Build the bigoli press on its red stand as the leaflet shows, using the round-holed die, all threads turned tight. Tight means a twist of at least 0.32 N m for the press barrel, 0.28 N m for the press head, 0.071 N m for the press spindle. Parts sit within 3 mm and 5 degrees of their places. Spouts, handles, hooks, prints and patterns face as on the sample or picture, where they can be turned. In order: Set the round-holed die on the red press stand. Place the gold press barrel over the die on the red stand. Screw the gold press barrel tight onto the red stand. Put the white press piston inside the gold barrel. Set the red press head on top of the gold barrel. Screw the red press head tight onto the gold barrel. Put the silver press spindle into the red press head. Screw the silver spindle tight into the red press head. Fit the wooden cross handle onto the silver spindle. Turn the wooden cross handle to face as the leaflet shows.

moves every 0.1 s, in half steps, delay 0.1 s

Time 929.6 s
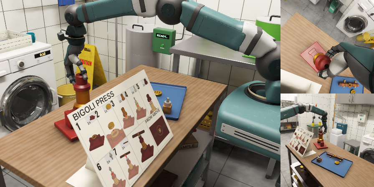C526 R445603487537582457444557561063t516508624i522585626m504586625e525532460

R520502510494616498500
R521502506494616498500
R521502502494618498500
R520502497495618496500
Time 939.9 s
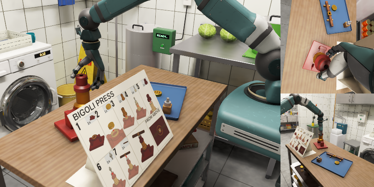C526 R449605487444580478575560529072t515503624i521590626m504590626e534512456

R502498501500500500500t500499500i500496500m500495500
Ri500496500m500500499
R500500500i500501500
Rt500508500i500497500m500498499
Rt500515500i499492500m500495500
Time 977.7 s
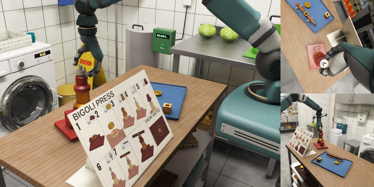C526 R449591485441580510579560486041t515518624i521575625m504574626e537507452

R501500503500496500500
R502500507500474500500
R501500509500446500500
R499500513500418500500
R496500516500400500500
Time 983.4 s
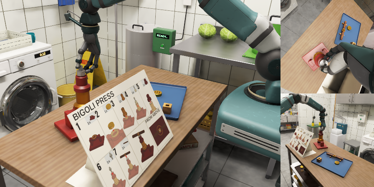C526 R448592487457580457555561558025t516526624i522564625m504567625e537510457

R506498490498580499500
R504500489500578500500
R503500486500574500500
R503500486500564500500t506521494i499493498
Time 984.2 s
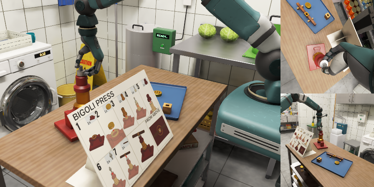C526 R449592486441580510579559487025t508525624i522563624m505567625e537508452

Rt512521494i498492498
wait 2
R500498500t506511498i499496499m500496499
Rt499500500i500500499m500500499
Rt500498500i500502500m500502500
Rt506507500i499500501m499499500
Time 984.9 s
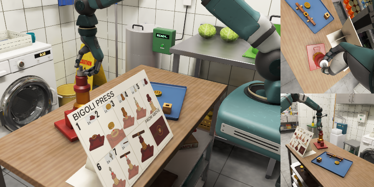C526 R449592486442581510579559486027t509524624i522564624m505567625e537508452

R500500500t507514498i498495500m499497500
R500502500t507518496i498491498m499495499
Rt505519495i499490497m500494498
R500502500500496500500t505521494i499489496
R500502504500472500500t506523494i499488496m500493498
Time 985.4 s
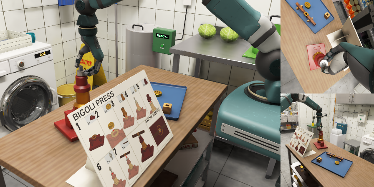C526 R449591486441580510579560486026t510525625i521564625m504567625e537507452

R500502511499444502500m500494498
R499502514501420503500t505522494i499487496
R495502517501408503500
R491502518501404503500
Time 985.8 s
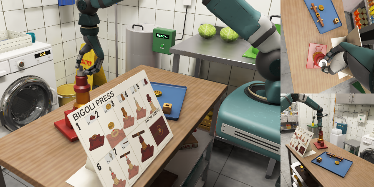C526 R449591486441580489579560515022t512527624i521565625m504564624e538508454

R490500515501406503500t502521494m501498499
R489502511503424503500
R493502508503446503500
R495500502501472503500
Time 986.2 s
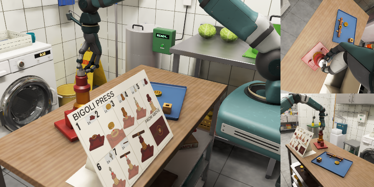C526 R448591487459580456554560559022t510527624i521564625m504565624e536510457

R497502501501490503500
hold
hold
R497502501500500500500
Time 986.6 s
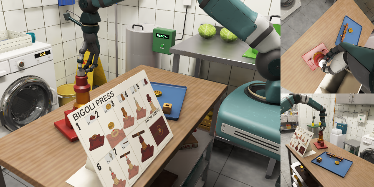C526 R448591487464580451545560566022t510528624i521564625m504565624e536511458

hold
hold
R496502500500490500500
R496502500500480500500
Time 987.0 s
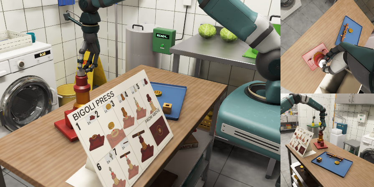C526 R448591488464580451545560566021t509528624i521564625m504565624e536511458

R496502500500484500500
hold
hold
hold
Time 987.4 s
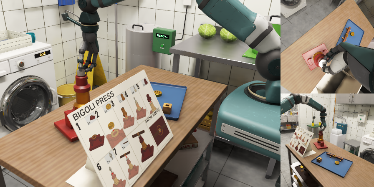C526 R448591488469580448538560570021t509528624i521564625m504565624e536512458

hold
R498500499t502510498i500493498m500499500
R498496499500498500500t500499500i500499500m500499500
R499478502500488500500t500498500i500502500m500502500
R503462508502476501500t500496500i500504500m500504500
R518462524502466501500t502490500i500510500m500510501
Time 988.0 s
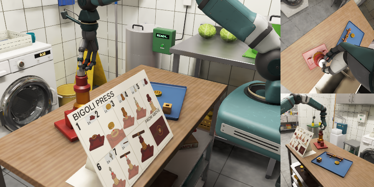C526 R448588488473580446534560572024t509527624i522565625m504566624e536512458

R536480544500460500500t504492500m500508501
R552514564500452500500t505495500i499506500
R561546574504442501500m500502500
R566570578510434508500
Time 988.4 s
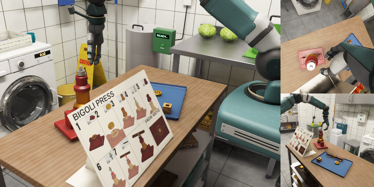C526 R457587498491580441509559580041t513518624i521575625m504574625e539510462

R569580576518430516500t501500500
R571584571528430522500t501500500
R570584568538430524500
R572586567549428523500
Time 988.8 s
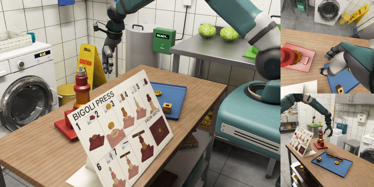C526 R472605514508589455461544581042t514518624i521575625m504575625e546507468

R573586565558430521500
R576586564565434515500
R576584564569440506500
R575582566566446496500
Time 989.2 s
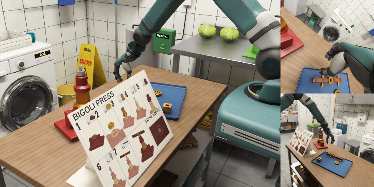C526 R487623529508600501421506561042t515518624i521575625m504575625e552504472

R573576565563452486500
R565558560552462482500
R553542551539472479500
R538524539526480482500
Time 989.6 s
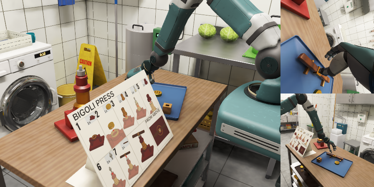C526 R501637543510590543406495533042t515518624i521575625m504575625e553512481

R528514528516488487500
R516506515507494492500
R506500507
hold
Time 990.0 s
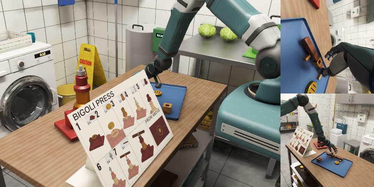C526 R506640549514584553403500525042t515518624i521575625m504575625e554515485

hold
hold
R498518499
R496538499t500505500i500495500m500496500
R498542499
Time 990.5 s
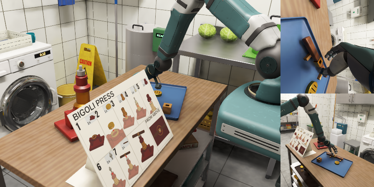C526 R506642549514584553403500525042t515519624i521575625m504575625e553516486

R500532500t500505500i500495500m500496500
R500518500t500504500i500495500m500496500
Rt500504500i500495500m500496500
Rt500504500i500495500m500496500
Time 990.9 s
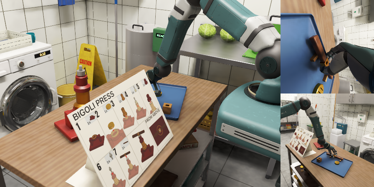C526 R506648549514584553403500525029t515524624i521568625m504569625e551522488

Rt500504500i500495500m500496500
Rt500499500i501500500m500496500
Ri500501500m500498501
Rt501513497i500491498m500498499
Rt503526492i499483495m500495497
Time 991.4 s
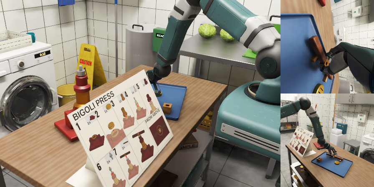C526 R506648549514584553403500525027t515524625i521566626m504565626e551522488

Rt504534487i499478492m500491496
hold
Ri499478491m500490496
hold
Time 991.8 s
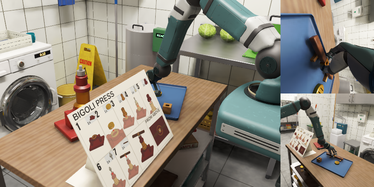C526 R506648549514584553403500525022t515528624i522565626m504565625e551522488

R500488500
R500466500
R499440497
R494416493500498500500
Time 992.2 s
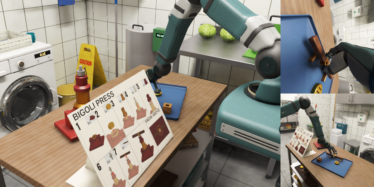C526 R506645549514584553403500525022t515528624i523564625m504565625e552519487

R487402484500496500500
R477398476500494500500
R468398466500492500500
R461404457500488500500
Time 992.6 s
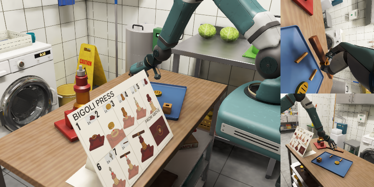C526 R503625546512584553402500522022t515528624i523564625m504565625e557505478

R454410448500486500500
R447418443500486500500
R442422439500484500500
R440428433500482500500
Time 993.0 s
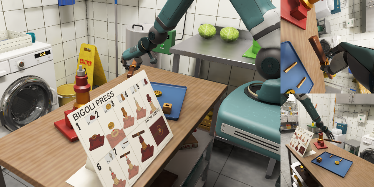C526 R493606535507584555401500513022t515528624i523564625m504565625e561494466

R437434430500482500500
R435438429498482499500
R432444426498482499500
R431448424500482500500
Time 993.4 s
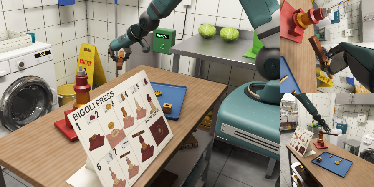C526 R480592521500584555400500500022t515528624i523564625m504565625e563489456

R428452422500480500500
R426456419500480500500
R427464418499480502500
R425472417499482502500
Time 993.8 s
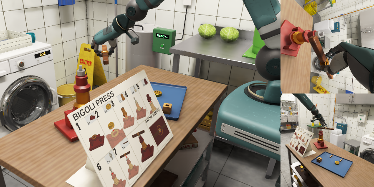C526 R465582505493584554401501486022t515528624i523564625m504565625e562487450

R428482420499482502500
R436496428500484500500
R453512445500488500500
R472522467
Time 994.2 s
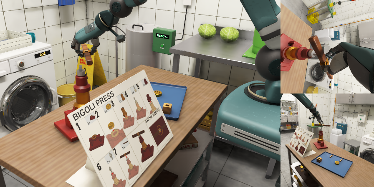C526 R451578489486584553404500473022t515528624i523564625m504565625e557489446

R489522485500498500500
hold
hold
hold
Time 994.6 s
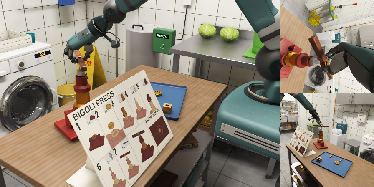C526 R447582485484584552405500470022t515528624i523564625m504565625e554491445

R501500498500500500500
hold
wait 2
R500510500
R501522498
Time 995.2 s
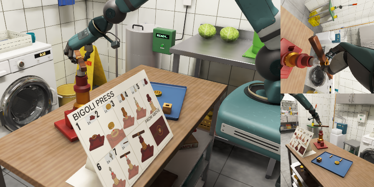C526 R447582485484584552405500470022t515528624i523564625m504565625e554491445

R501528498
R500522500
R502512501
R500510500500500500500
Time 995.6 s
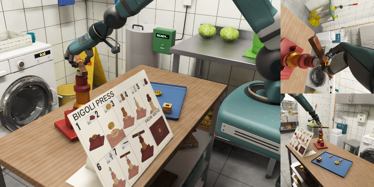C526 R447586485483584552405500470022t514528624i523564625m504566625e552492446

Rt507531488i497478491m501489496
hold
hold
hold
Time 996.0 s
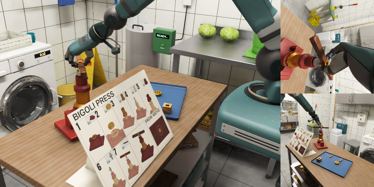C526 R447587485483584552405500470022t515528624i519564625m505564625e552492446

hold
R500502500t505536484i501476490m500490496
R500500500t504530489i501480493m500492497
R499498502t501511497i501493498m500497499
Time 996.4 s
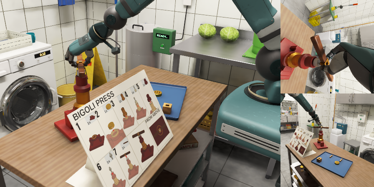C526 R447587485483584552405500470021t516528624i517564625m504564624e552492446

R499496502t500499500i501501500m500501500
Rt499497500i500503500m500504500
R500496500t499495500i500504500m500505500
R500486500t499492500i501509500m500510501
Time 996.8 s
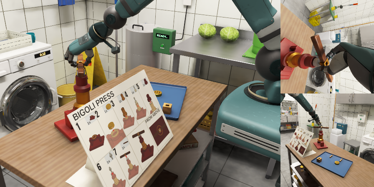C526 R447586485484584552405500470027t516525624i518567625m504566625e552492446

R500474500t499501500i503496500m500497501
R500470500t499502500i503495500m500493500
R502474501498502499500t500507499i502497499m500499499
R500486500489510500500t501520495i500491497m500496498
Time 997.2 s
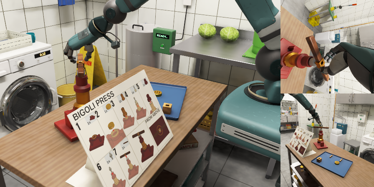C526 R447581485484584552405500470027t515523624i521566625m504565625e554491445

R499494504480518501500t500505500i500496500m500496500
R499498504477524499500i500498501m500497501
R499498504474524501500t499497502i500500501m500497501
R499498504476526501500t500501501i500498500m500497500
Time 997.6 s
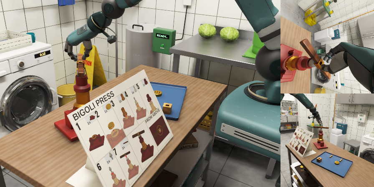C526 R447580485490590542401497483017t515531624i521562625m504563625e554491446

R499498504476526501500t501507498i500495499m500497499
R499498504477526499500t502522492i499486495m500492497
R499498504477526499500t500506498i500498499m500498499
R500498504476526501500t501510497i500495498m500496499
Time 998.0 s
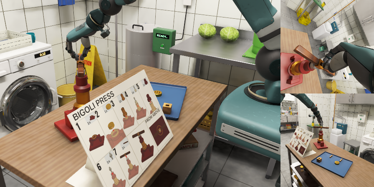C526 R447580485496596526400495503000t516543621i521554623m504557624e553492447

R500498504478528502500t499491503i500505502m500503501
R500500504478528500500t500499500i500499500m500500501
R500500504478526500500t499490503i500505502m500504502
R500500504480526501500
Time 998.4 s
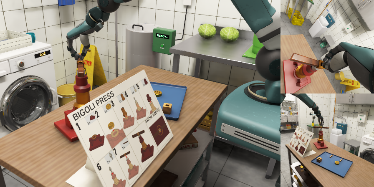C526 R447580485500600508403497526003t516539622i521557624m504558625e552493448

R500500504483522500500
R499508502489514500500t500498501
R500518500
R500522500
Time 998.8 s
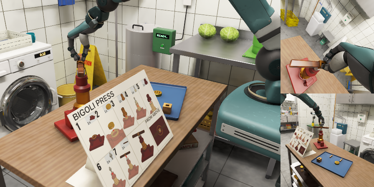C526 R447581485500600500407500537012t515533624i521560625m504560625e551494449

R502524501
R502530501
R501534498
R501536498
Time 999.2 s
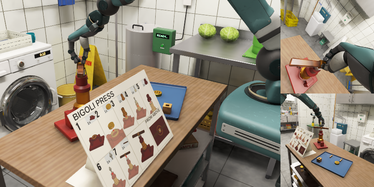C526 R446584485499600500407499537012t516533624i521560625m504559624e550495449

R503532499
R503526499m500502501
Rt498499500
hold
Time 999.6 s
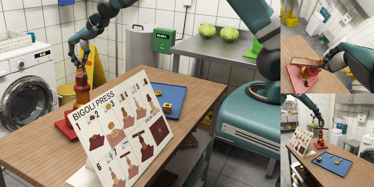C526 R447586485499600500407499537011t516535624i521560625m504560625e549495450

Rt498498501m500501502
Rt499501500i500498500m500501501
Rt499505499i500495499m500499500
Rt500510497i500492498m500497499
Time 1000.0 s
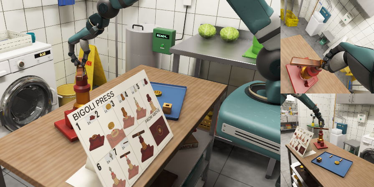C526 R447586485499600500407499537011t516535624i521560626m504561625e549495450

Rt500508498i500494498
R499524502501498498500t500505499m500499500
R501520503t499501500i499496499m500501501
R502506501t499493502i500503500m500507502
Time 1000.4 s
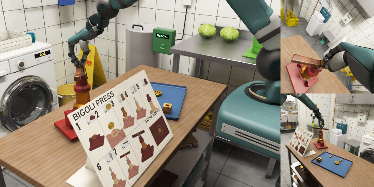C526 R446586485499600500407499536003t517541622i521559625m504558624e549495450

R501488503t499480503i500514501m500517502
R496464509501500503500t499472502i500522500m500522501
R487446516503502508500t499477501i500519500m500518500
R472462532507504516500
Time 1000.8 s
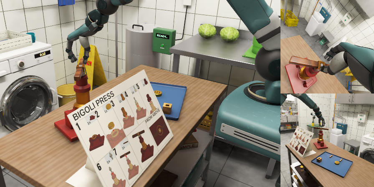C526 R446581486498600501407498537041t515520625i521576626m504576625e550495449

R457490550510504523500
R449516557511506526500
R452526556509506525500
R460528547508504518500
